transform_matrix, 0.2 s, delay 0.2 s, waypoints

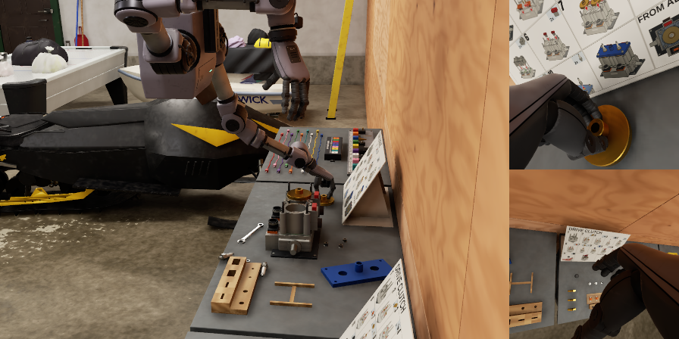R 377 -456 1452, -40 23 -89, 71 -54 -46, 96, tips 15 -12 123, 26 105 124, 5 106 125, -16 106 122, -40 102 103. L 440 480 833, 0 0 -100, -94 -34 0, 22, tips 15 -27 125, 22 -65 126, 5 -64 126, -11 -40 66, -27 -38 60. Base. Camera 528 -1784 1753, -16 93 -33, 99 16 -2
right matrix: 0.583 0.708 -0.398 0.377 0.811 -0.538 0.232 -0.456 -0.050 -0.457 -0.888 1.452; gripper: 0.096; thumb: 0.015 -0.012 0.123; index: 0.026 0.105 0.124; middle: 0.005 0.106 0.125; ring: -0.016 0.106 0.122; little: -0.040 0.102 0.103
left matrix: 0.338 -0.941 0.002 0.440 -0.941 -0.338 -0.004 0.480 0.004 -0.001 -1.000 0.833; gripper: 0.022; thumb: 0.015 -0.027 0.125; index: 0.022 -0.065 0.126; middle: 0.005 -0.064 0.126; ring: -0.011 -0.040 0.066; little: -0.027 -0.038 0.060
base: 0.000 0.000 0.000

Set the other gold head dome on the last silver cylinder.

right matrix: 0.585 0.705 -0.401 0.377 0.810 -0.535 0.240 -0.456 -0.045 -0.465 -0.884 1.452
left matrix: 0.338 -0.941 0.003 0.440 -0.941 -0.338 -0.003 0.480 0.004 -0.001 -1.000 0.833; gripper: 0.005; thumb: 0.017 -0.046 0.118; index: 0.021 -0.055 0.122; middle: 0.005 -0.055 0.121; ring: -0.011 -0.040 0.063; little: -0.027 -0.038 0.057
base: 0.000 0.001 0.000
